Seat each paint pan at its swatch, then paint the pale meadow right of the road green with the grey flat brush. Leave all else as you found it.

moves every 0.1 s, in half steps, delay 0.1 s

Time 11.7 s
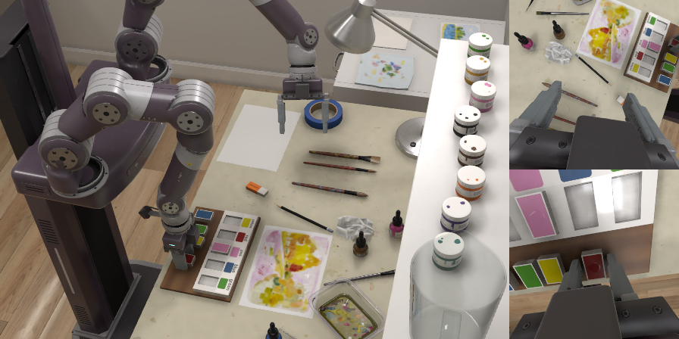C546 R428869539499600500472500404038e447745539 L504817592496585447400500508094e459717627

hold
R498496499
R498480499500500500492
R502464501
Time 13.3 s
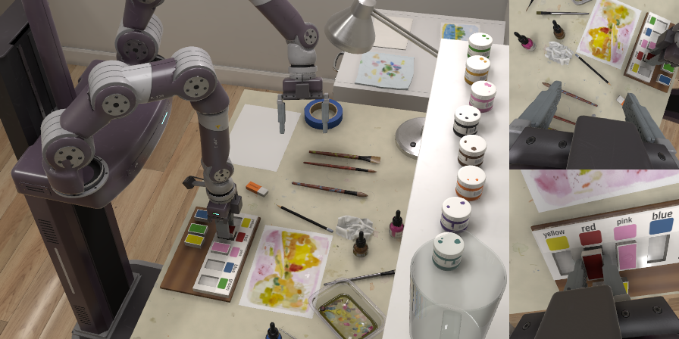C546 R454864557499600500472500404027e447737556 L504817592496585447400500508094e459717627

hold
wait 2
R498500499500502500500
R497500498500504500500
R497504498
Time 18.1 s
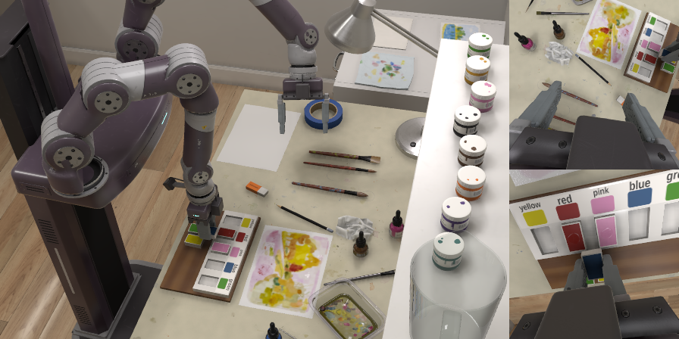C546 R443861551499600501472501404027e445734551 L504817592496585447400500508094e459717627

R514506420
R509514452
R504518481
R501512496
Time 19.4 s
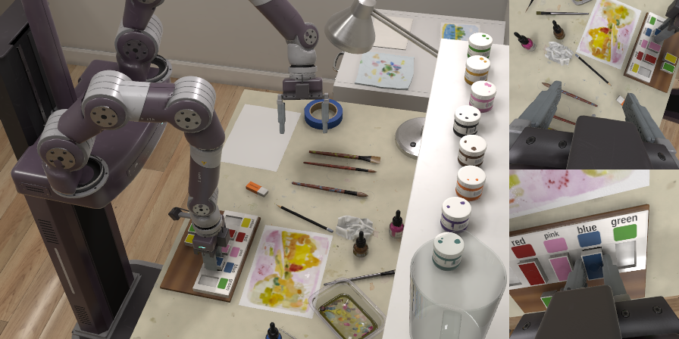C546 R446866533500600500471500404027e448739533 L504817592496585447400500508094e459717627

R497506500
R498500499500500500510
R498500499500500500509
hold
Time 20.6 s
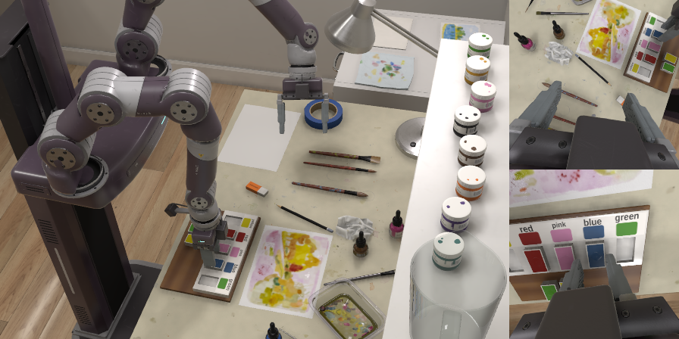C546 R445861535499600500482500402036e446735535 L504817592496585447400500508094e459717627

R489500516500462500500
R487500518500464500500
R486500517501464498500
R485500514501464498500
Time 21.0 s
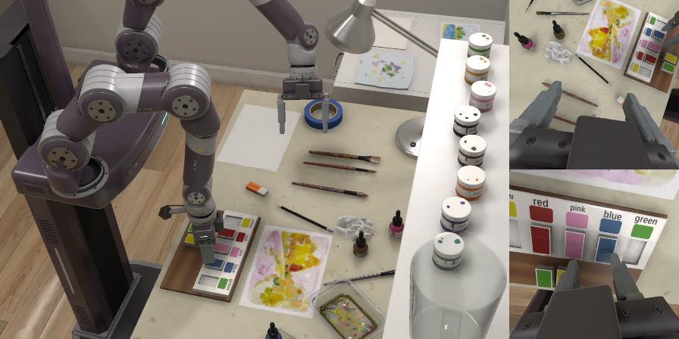C546 R443862538499600500510500400054e446735539 L504817592496585447400500508094e459717627

R487500515500464500500
R489500516500464500500
R487500515500464500500
R487500515500464500500
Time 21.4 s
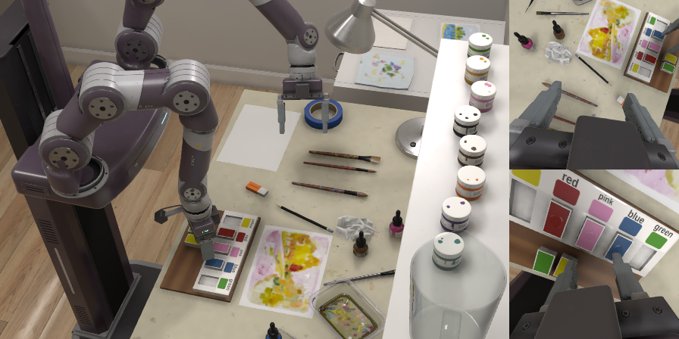C546 R441862542500600500537500407054e446735542 L504817592496585447400500508094e459717627

R487500515500464500500
R487500515500464500500
R487500515500464500500
R487500515500464500500e505504518 Le500502500
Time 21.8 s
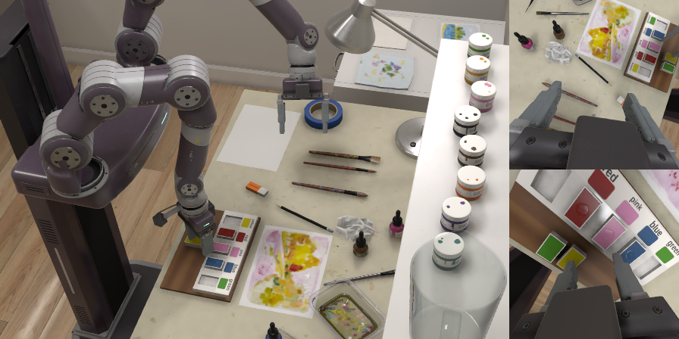C546 R438862546500600500561500421054e445736547 L504817592496585447400500508094e459717627

R487500515500464500500
R487500515501464498500
R487500515503464500500
R485500514502464501500
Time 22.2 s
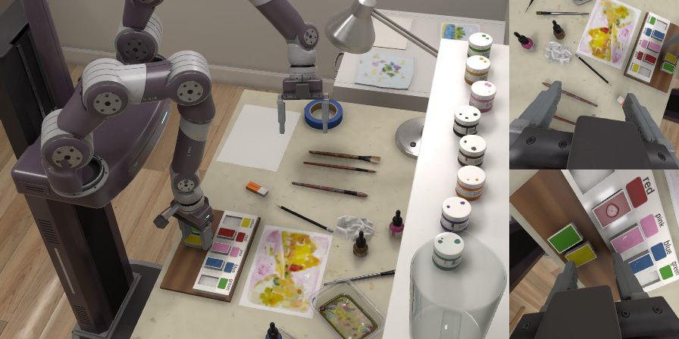C546 R436862549500600500581500441054e445736551 L504817592496585447400500508094e459717627

R485502514500466500500
R488500514500468500500
R492500511500474500500
R495500507500484500500
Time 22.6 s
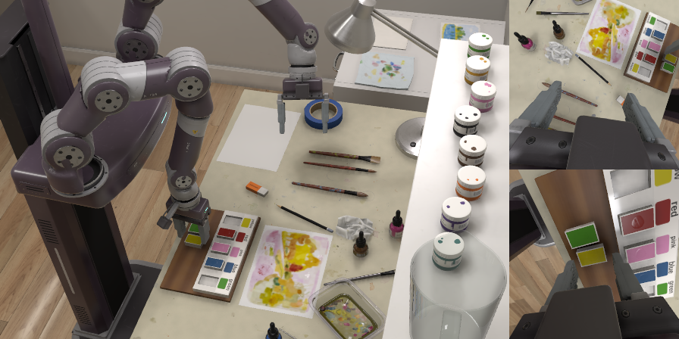C546 R433863553500600500593500464054e444737555 L504817592496585447400500508094e459717627

R496498502500494500500
hold
hold
R498500499
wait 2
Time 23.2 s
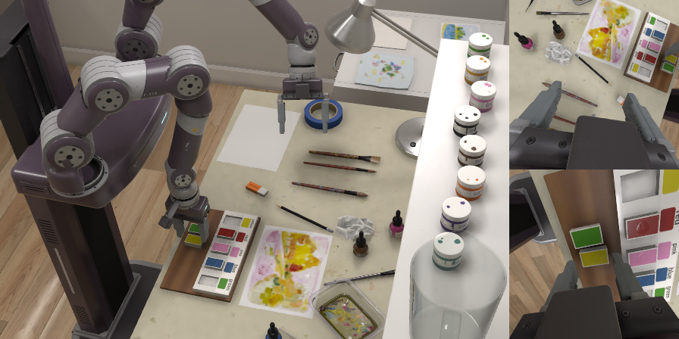C546 R433863553500600500595500468054e444737557 L504817592496585447400500508094e459717627

R500510500
R500522500501500498500
R500526500
R498522499
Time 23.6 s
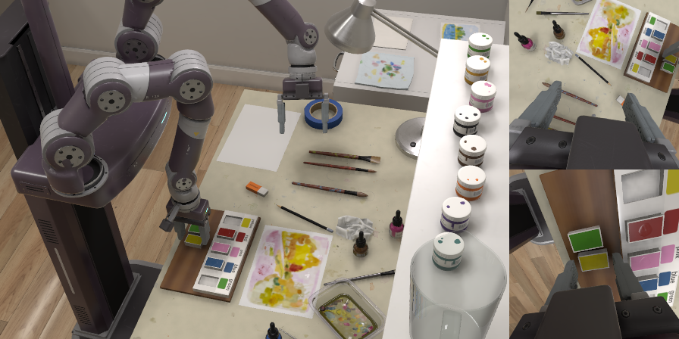C546 R433866553500600500595500468054e445740557 L504817592496585447400500508094e459717627

R497512500
hold
hold
R498498499500500500483
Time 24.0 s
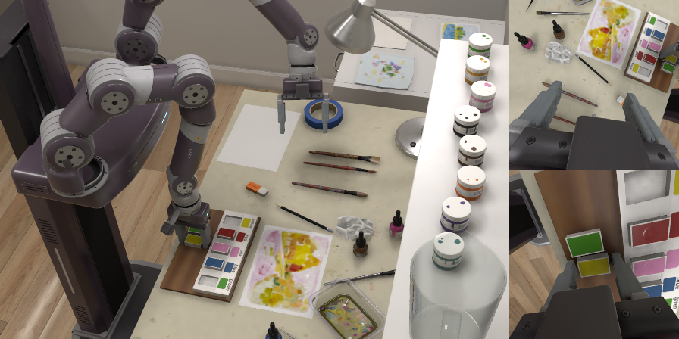C546 R433869553500600500595500468054e446743557 L504817592496585447400500508094e459717627

hold
R498500499
hold
R498496499
R498482499500500500492
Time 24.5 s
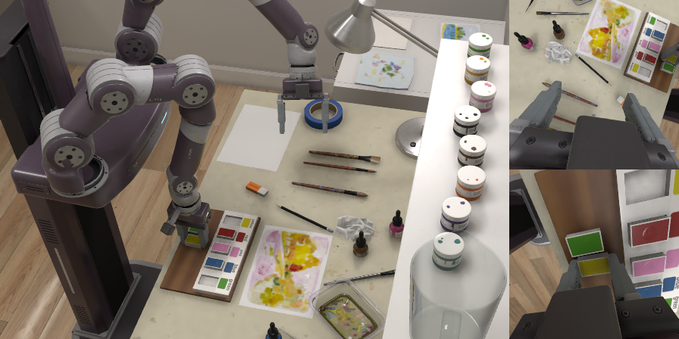C546 R433869553500600500595500468043e446743557 L504817592496585447400500508094e459717627

R502466501
R521462515
R544468531500498500500
R567482547500496500500
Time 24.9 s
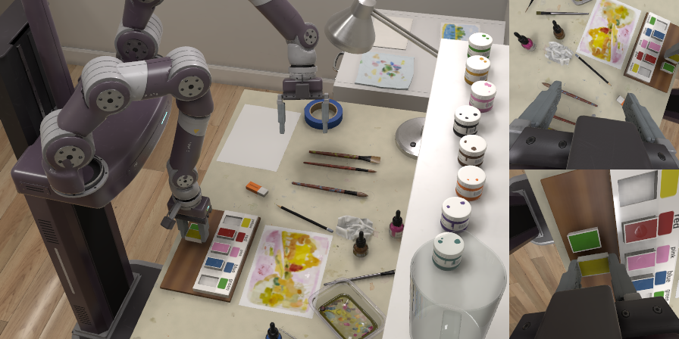C546 R435863555500600500595500468043e444737557 L504817592496585447400500508094e459717627

R582496554500496500500
R578502552500496500500
R565504543
R539512525
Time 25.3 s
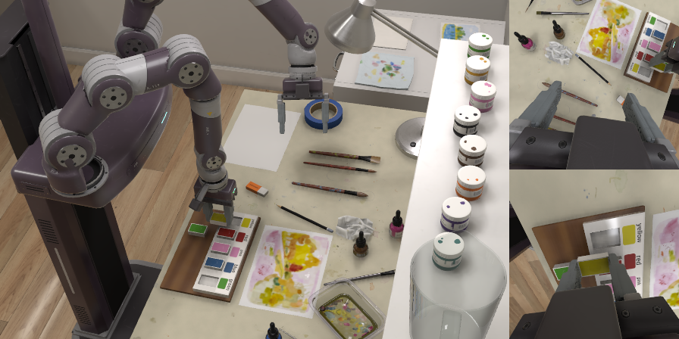C546 R452861565499600500596501471043e444735563 L504817593496585447400500508094e459717627

R511520508
R500514500
hold
hold
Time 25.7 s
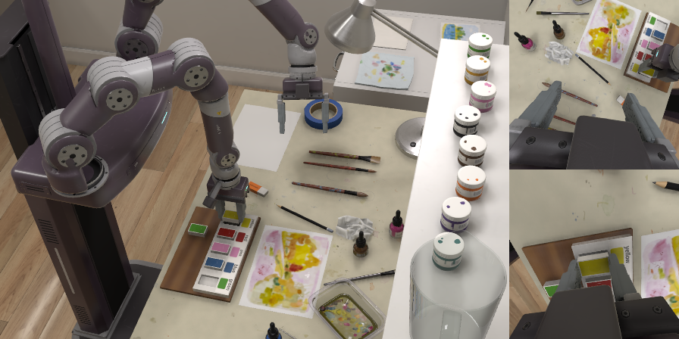C546 R457864569500600500596500471043e445738565 L504817592496585447400500508094e459717627

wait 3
R500500497
R500504497
R498508499
R498510499
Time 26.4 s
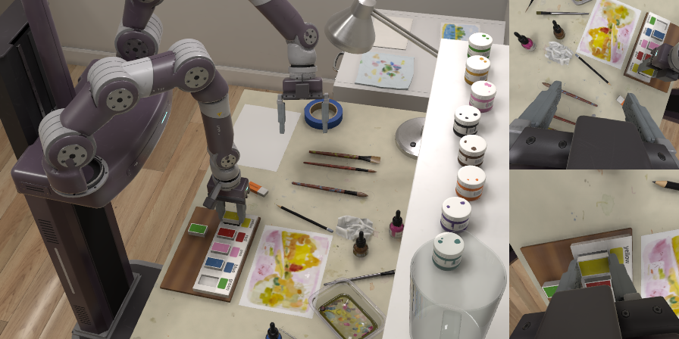C546 R457865568500600500596500471043e446739565 L504817593496585447400500508094e459717627

R498510499
R498506499
R498500499500500500510
R498498499500500500509
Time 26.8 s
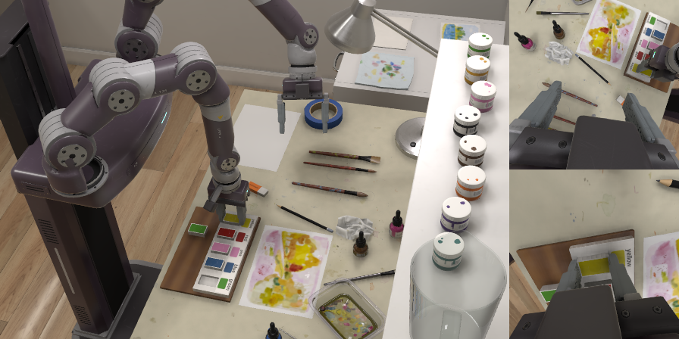C546 R457867568500600500596500471043e446741565 L504817593496585447400500508094e459717627

hold
hold
R497496498
R497480498
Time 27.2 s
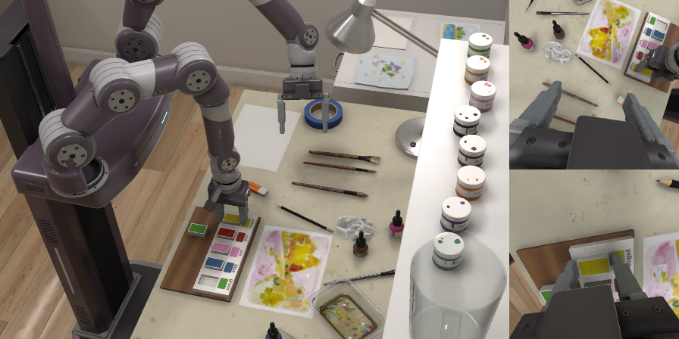C546 R457867568500600500596500471052e446741565 L504817593496585447400500508094e459717627

R492468497
R468472490
R439482482
R420496476
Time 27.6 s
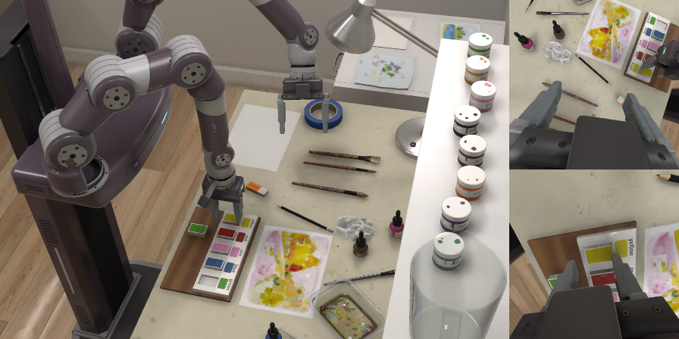C546 R453862567500600500596500471052e444736564 L504817593496585447400500508094e459717627

R412504473500498500503
R429504480
R455502488500500500500
R477502491
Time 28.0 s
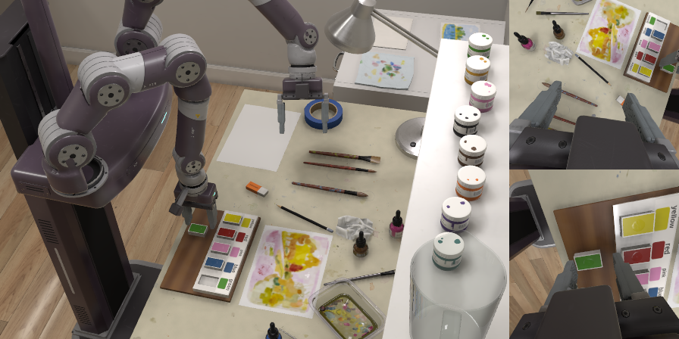C546 R437862563500600500596500472055e441735565 L504817592496585447400500508094e459717627

R492500497
hold
hold
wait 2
R498510499
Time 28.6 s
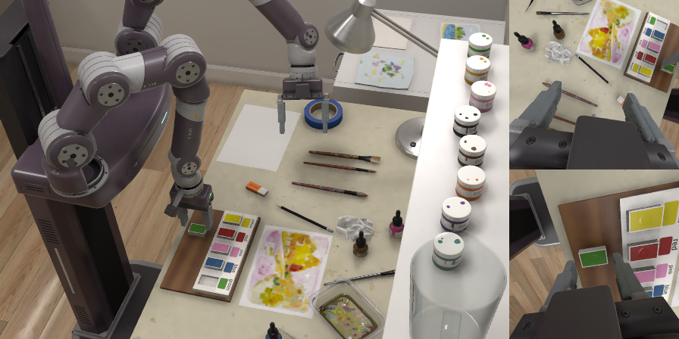C546 R435863562500600500596500472055e441736565 L504817592496585447400500508094e459717627

R498522499
R497526500
R496524499
R498514499
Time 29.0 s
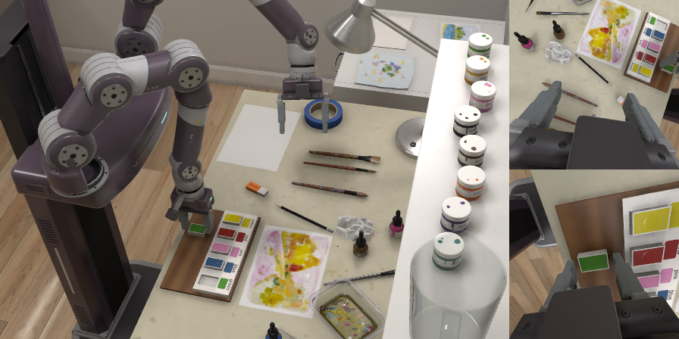C546 R435867562500600500596500472055e442740566 L504817592496585447400500508094e459717627

hold
hold
R498498499500500500482
hold
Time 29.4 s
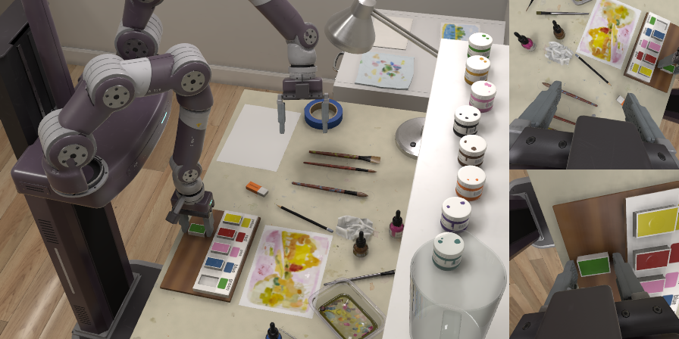C546 R435869562500600500596500472055e443742566 L504817592496585447400500508094e459717627

hold
hold
R497496500
R498480499500500500492
R501464496
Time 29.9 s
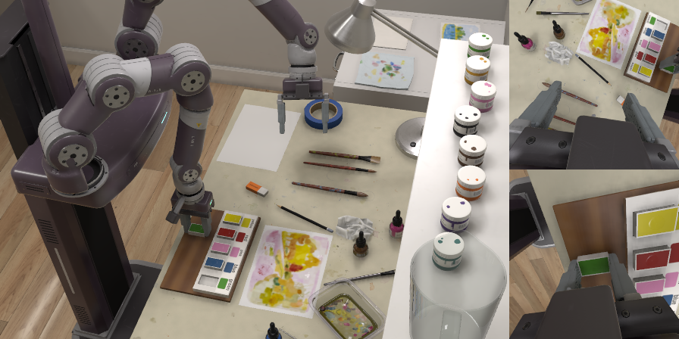C546 R435868562500600500596500472043e443742566 L504817592496585447400500508094e459717627

R503462471
R508468442
R517482417
R521496400
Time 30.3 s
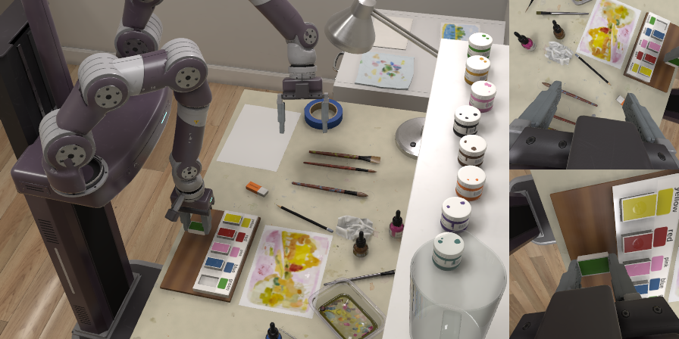C546 R436861556500600500596500472043e443734558 L504817593496585447400500508094e459717627

R522502391
R521502393
R519502403
R516504421
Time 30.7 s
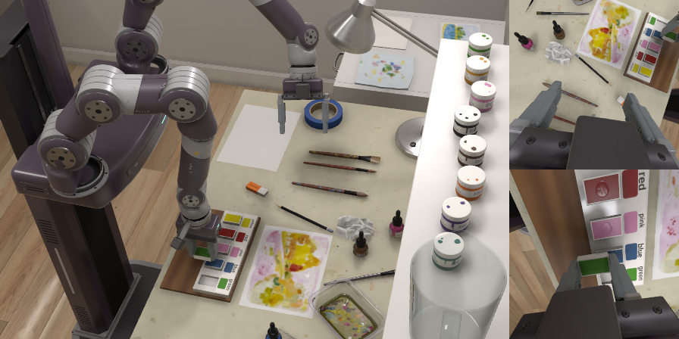C546 R441861533500600501596501472043e445734533 L504817592496585447400500508094e459717627

R510512451
R504520481
R500514497
hold
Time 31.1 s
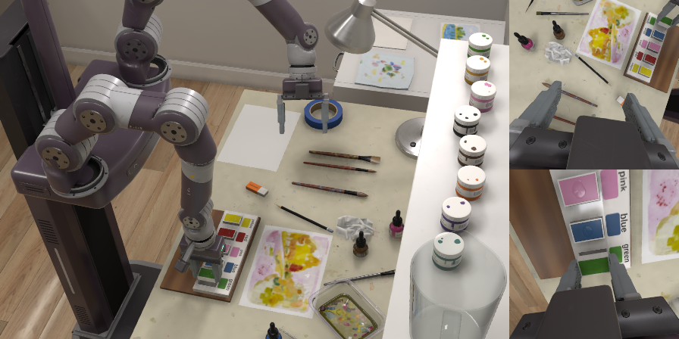C546 R443863521499600500596501472043e445736522 L504817592496585447400500508094e459717627

hold
hold
R497502498
R496504495
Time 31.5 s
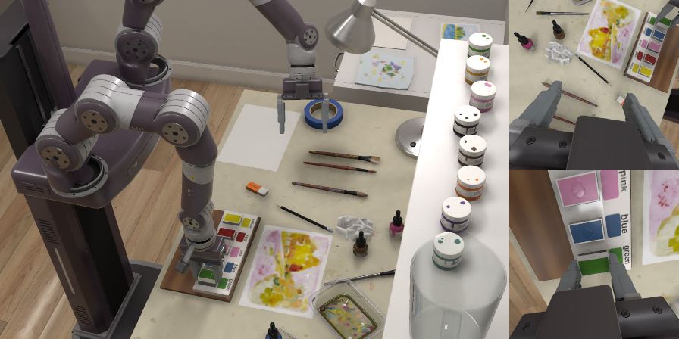C546 R443864521500600500596500472043e445737522 L504817592496585447400500508094e459717627

R495504497
R496502499
R497504500
R500506500
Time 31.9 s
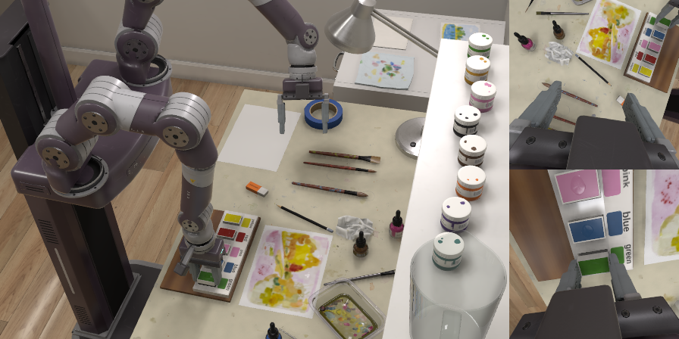C546 R443865521500600500596500472043e445738521 L504817592496585447400500508094e459717627

R500508500
R497510500
hold
hold
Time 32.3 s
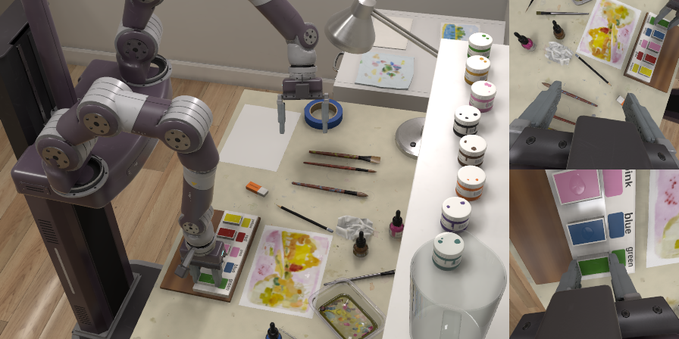C546 R443867521500600500596500472043e445740521 L504817592496585447400500508094e459717627

hold
R500500500500500500510
R500500500500500500509
hold
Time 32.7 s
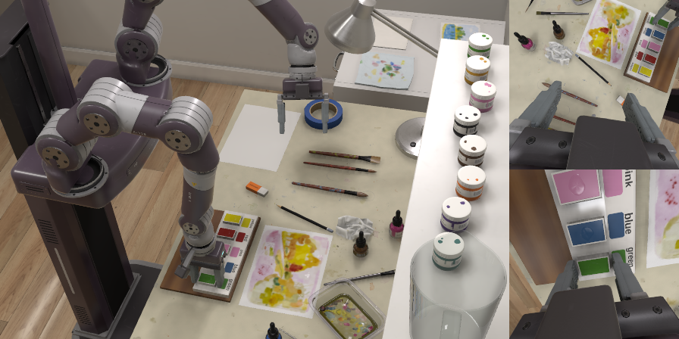C546 R443867521499600500596501472053e446741521 L504817592496585447400500508094e459717627

hold
R498488499
R498472499
R512460501501504498500
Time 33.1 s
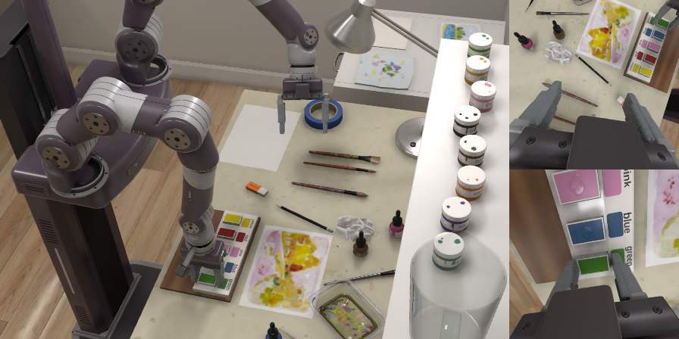C546 R443866521500600500596500472052e445740521 L504817592496585447400500508094e459717627

R535454502500512500500
R562456502500522500500
R587462505500530500500
R601468505500534500500
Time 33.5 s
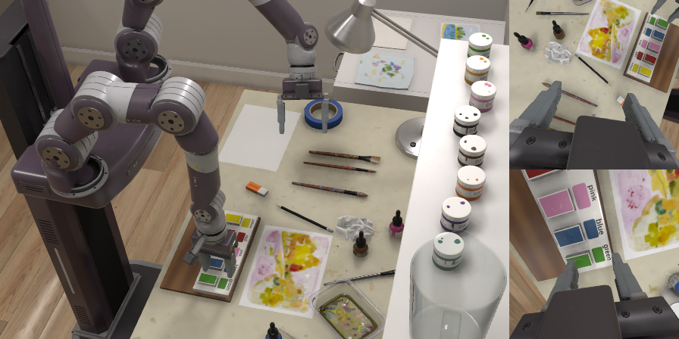C546 R453856521500600500592500460052e443731523 L504817592496585447400500508094e459717627

R606470506501536498500
R606476506502536497488
R604482504505538493500
R603492503508536489500
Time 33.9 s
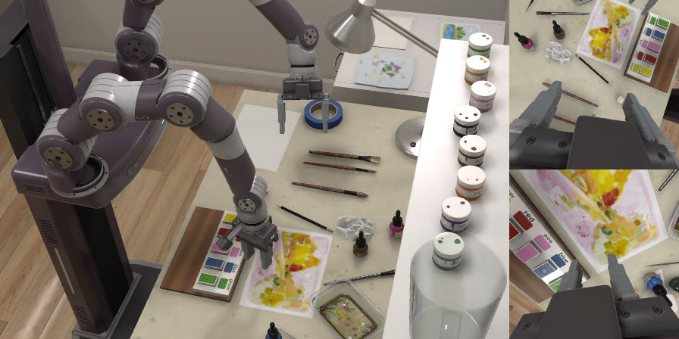C546 R477851522501600501577500437040e446730527 L504817592496585447400500508094e459717627

R598502503509534484500
R595510500510534482500
R589516499509532480500
R586518499510530478500
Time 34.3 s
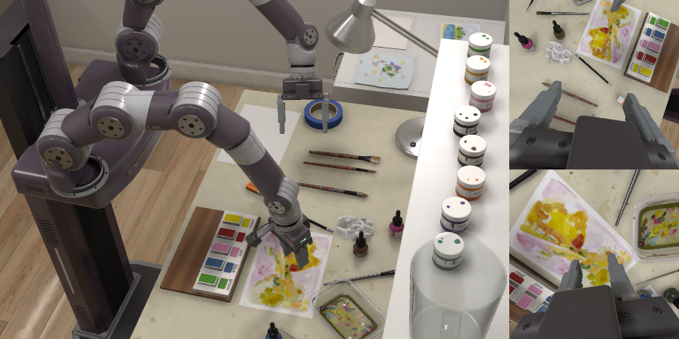C546 R499851522512599506558497418040e451737527 L504817592496585447400500508094e459717627

R586518499510530478500
R587518497510532478500
R587520497510532478500
R586518496510532478500
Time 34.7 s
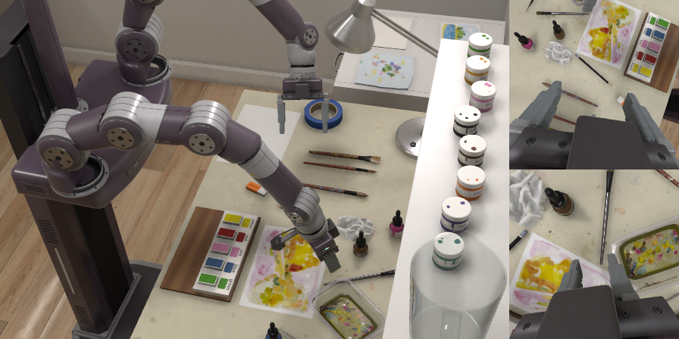C546 R518856522529595508536497407040e455748526 L504817592496585447400500508094e459717627

R584516498510530478500
R570514498508526481500
R550510498505520486500
R528506498501510491500
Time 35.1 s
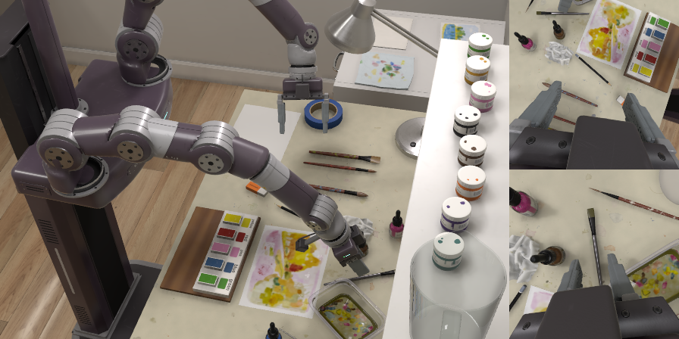C546 R535859521542590507516500401040e457762527 L504817592496585447400500508094e459717627

R508502499501504496500
hold
hold
hold
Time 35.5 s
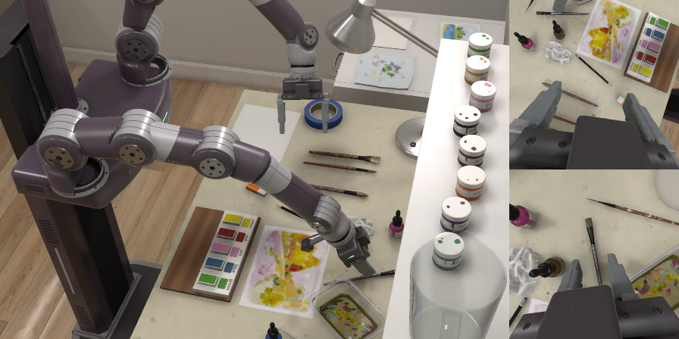C546 R538860521545589506512501401040e457766527 L504817592496585447400500508094e459717627

hold
R501512498498498499479
R503526500
R503538500500498500500
R506544499501496498500
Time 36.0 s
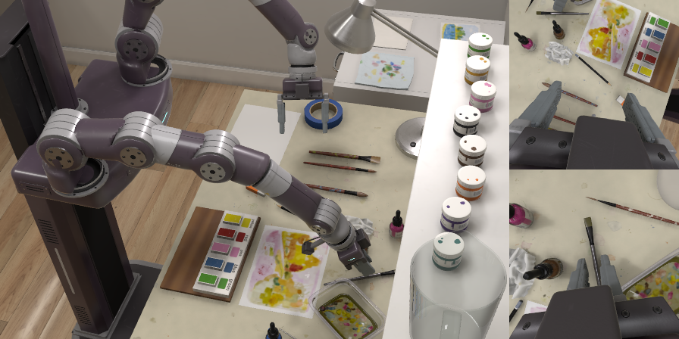C546 R538863521545589506513500401019e457770527 L504817592496585447400500508094e459717627

R503538500
R498526499
R498512499
hold
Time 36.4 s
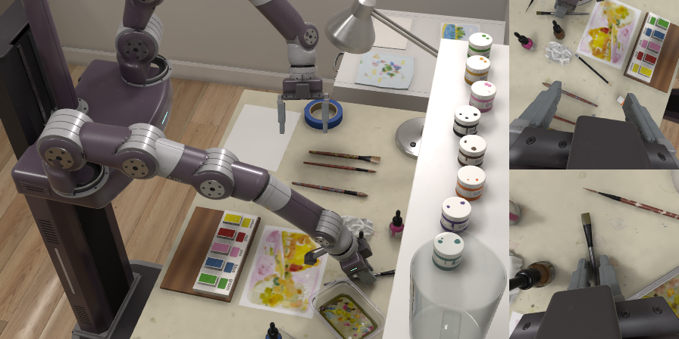C546 R539870521545589507515500401019e456782527 L504817592496585447400500508094e459717627

R496510499500500500481
hold
hold
hold
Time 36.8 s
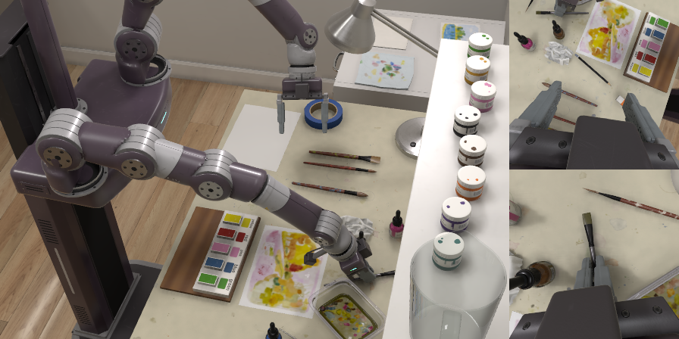C546 R540870521545589507515500401007e455783527 L504817592496585447400500508094e459717627

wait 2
R496494499
R496474499
R496442499
R487422501499502502500
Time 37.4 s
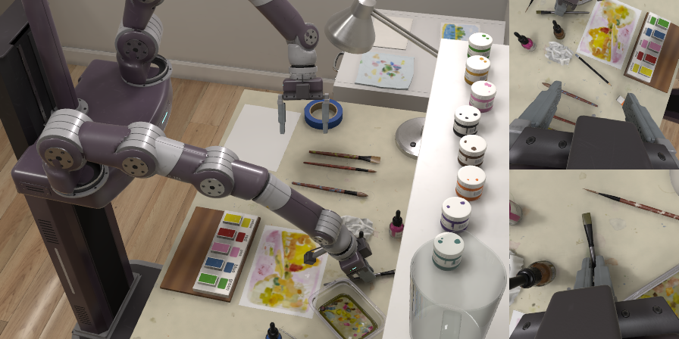C546 R540869521545589507515500401007e456779527 L504817592496585447400500508094e459717627

R457426502499504509500
R424444503500508514500 L496500499502500501476
R402466505502510518500 L494510491504500501500
R389480505501512523500 L490520479508502499500
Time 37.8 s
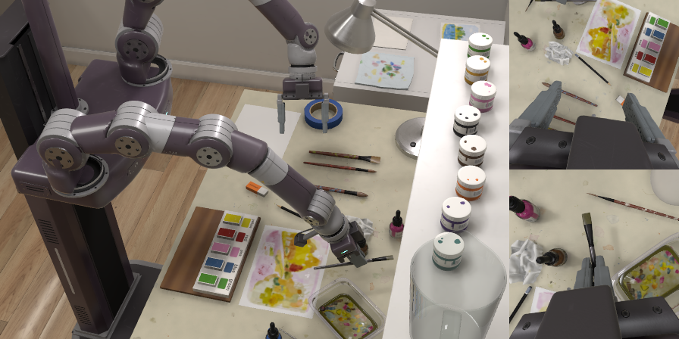C546 R531854521542591505511500401007e456755527 L504817592495585447400500508092e459717627

R384486505501512523500 L482536463517504497500
R384488505501512523500 L474552450522506496500
R384488505501514523500 L471562441528508495500
R384488505501514523500 L470564438529508496500
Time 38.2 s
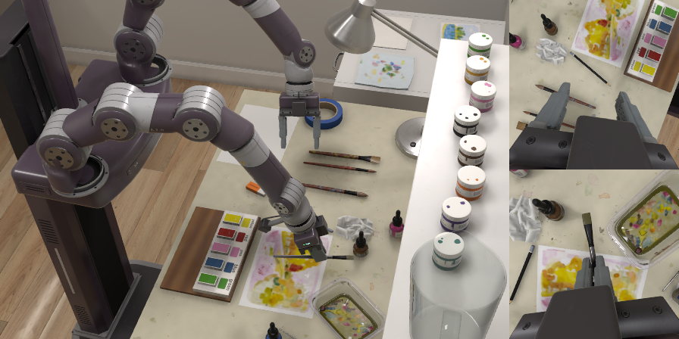C546 R508851523528596503502502400007e452739528 L500825585495590458401500511070e460719619

R384490502503512524500 L470564438528508495500
R384490499503512524500 L471566441528508495500
R385490498501514523500 L473572447529510493500
R385492498501514523500 L478578458531510495500
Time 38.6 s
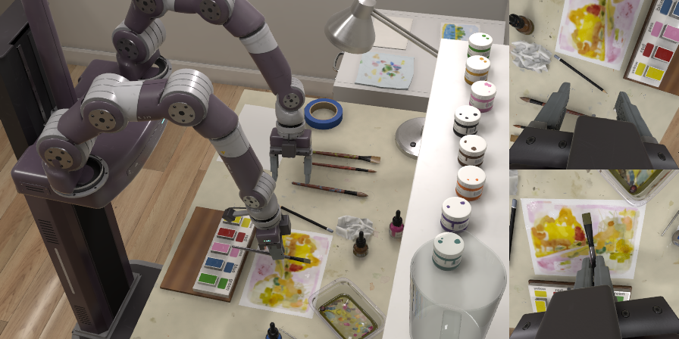C546 R483849524513599503492504400007e446729528 L494840572496598479402500518070e461726602

R385492498501512523500 L484584474529508496500
R385492498501512523500 L492582487526506494500
R385492498501514523500 L497564498519506494500
R385492498501512523500 L498538503512504496500
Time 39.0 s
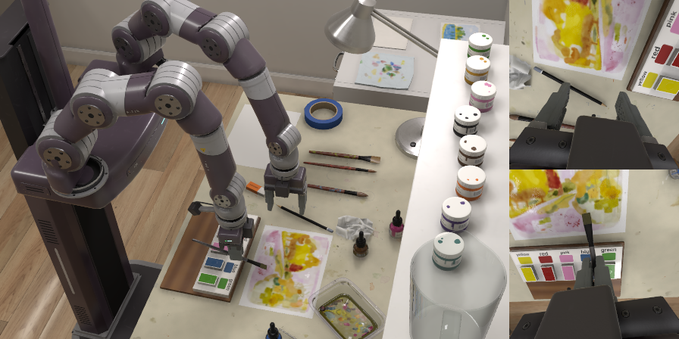C546 R459847523497600503482503402007e442723527 L491858565499600502403499524070e463741587

R395498500501510520500 L499516504
R408506502502510518500
R433516505501506516500
R459520506500502510500
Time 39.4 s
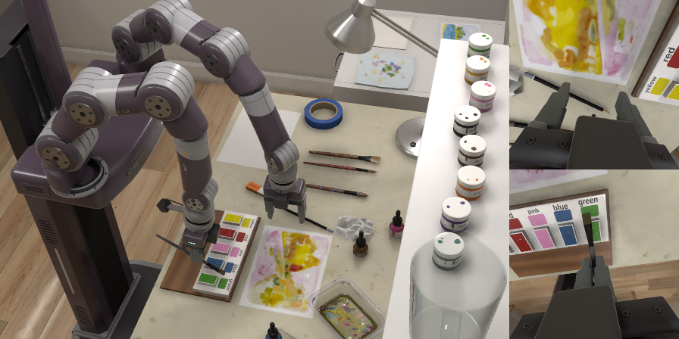C546 R436847523483598505473501404007e439722523 L491863566501600507403499526070e463746585

R482514505
hold
hold
hold
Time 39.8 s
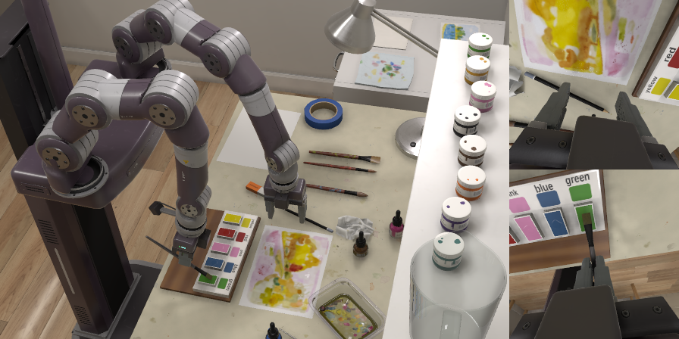C546 R431851524479598506472500404007e440725522 L491863566501600507403499526070e463746585

hold
R497504505 L495516504
R493508507502502501500 L493534507500502500500
R490508508 L493538507
R487506505500500500500 L494532505
